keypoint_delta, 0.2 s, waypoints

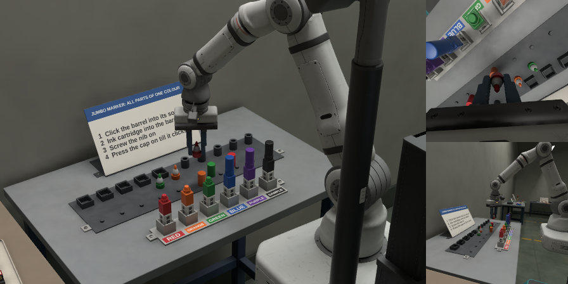R -51 903 1543, 0 100 1, -100 0 -3, 23. Base. Camera 1036, 0 49 87, 100 1 0

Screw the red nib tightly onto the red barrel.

R439472359481501525518501472
